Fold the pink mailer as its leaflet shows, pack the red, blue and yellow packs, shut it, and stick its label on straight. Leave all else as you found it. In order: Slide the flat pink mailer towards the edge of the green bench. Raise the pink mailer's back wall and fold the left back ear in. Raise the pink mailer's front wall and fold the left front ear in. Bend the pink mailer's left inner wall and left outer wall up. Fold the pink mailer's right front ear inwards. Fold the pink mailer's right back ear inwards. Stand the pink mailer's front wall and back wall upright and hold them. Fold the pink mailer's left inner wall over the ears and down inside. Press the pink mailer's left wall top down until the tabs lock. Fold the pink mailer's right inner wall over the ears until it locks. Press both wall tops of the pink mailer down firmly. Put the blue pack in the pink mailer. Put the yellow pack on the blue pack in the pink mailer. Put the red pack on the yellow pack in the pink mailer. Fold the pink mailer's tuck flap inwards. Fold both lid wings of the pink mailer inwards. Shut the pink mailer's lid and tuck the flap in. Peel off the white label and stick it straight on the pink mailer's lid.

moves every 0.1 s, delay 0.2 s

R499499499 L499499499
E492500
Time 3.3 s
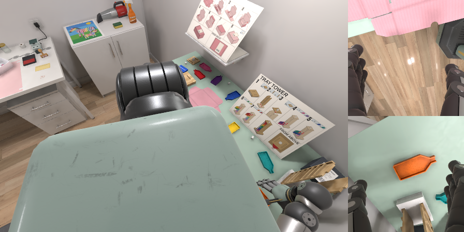C558 R605683258500600501477499597126t500425645i523574647m500574647r477574647e539632195 L467680392500600500524500403126t500576645i523426647m500426647r477426647e487636304 E577557

E471499
E441499
E408498
E380498
E360498
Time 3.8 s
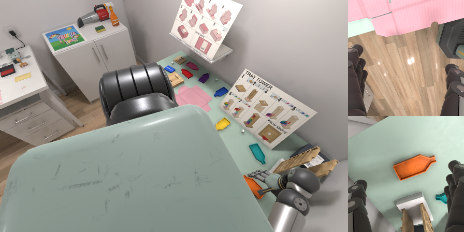C557 R597683279500600501458500591126t500425645i523574647m500574647r477574647e546632204 L435680382500600500543500410126t500576645i523426647m500426647r477426647e472636300 E565557

E349498
E348497
E357497
E376498
L501499499 E405499
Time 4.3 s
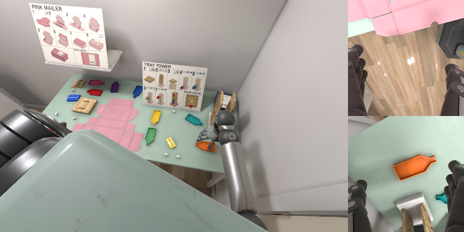C557 R535684334500600501406500534126t500425645i523574647m500574647r477574647e551633244 L348680293500600500594500467126t500576645i523426647m500426647r477426647e431636261 E520556

E440499
hold
hold
hold
hold
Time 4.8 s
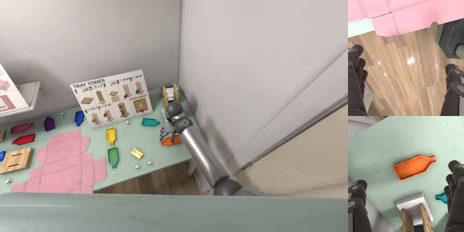C556 R498684340500600500400500501126t500425645i523574647m500574647r477574647e544633261 L336680239500600500600500500126t500576645i523426647m500426647r477426647e425637236 E501556

hold
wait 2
B499502501
B496508503
B493515506
B489523509
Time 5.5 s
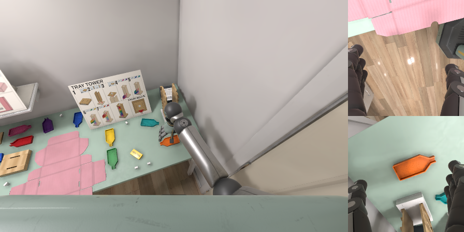C556 R497684339499600500400499500126t500425645i523574647m500574647r477574647e543633261 L335680237500600500600500501126t500576645i523426647m500426647r477426647e424636235 E500556

B486529512
B483536515
B480541517
B477547520
B475551521
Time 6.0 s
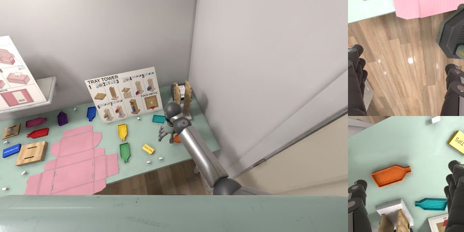C556 R497684339499600500400499500126t500425645i523574647m500574647r477574647e546633262 L336680237500600500600500501126t500576645i523426647m500426647r477426647e427636237 E500556

B473555523
B472557524
B470560525
B469562526
B470562526
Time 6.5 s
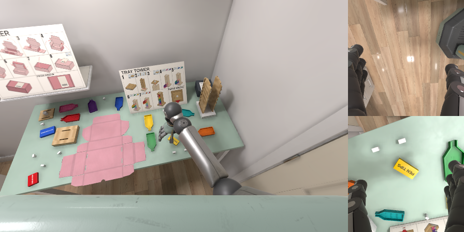C556 R497684339499600500400499500126t500425645i523574647m500574647r477574647e543633261 L336680237500600500600500501126t500576645i523426647m500426647r477426647e425636235 E500556

B469563527
B470561525
B471559524
B473556524
B474553523
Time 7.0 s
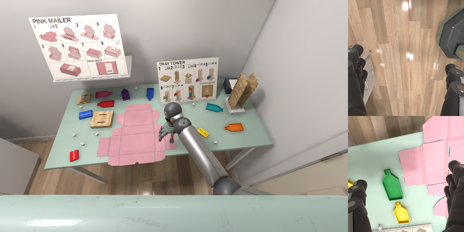C556 R498684340500600500400500500126t500425645i523574647m500574647r477574647e548633262 L336680238500600500600500501126t500576645i523426647m500426647r477426647e430637238 E500556

B476549521
B478545518
B481540516
B484534514
B487527511
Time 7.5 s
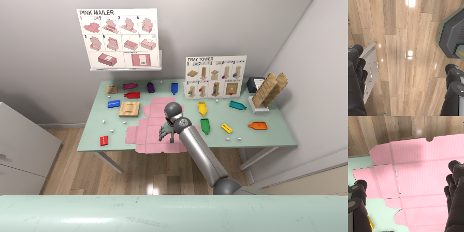C556 R498684340500600500400500500126t500425645i523574647m500574647r477574647e547633262 L337680238500600500600500501126t500576645i523426647m500426647r477426647e429637238 E500556

B490520508
B494513506
hold
hold
hold
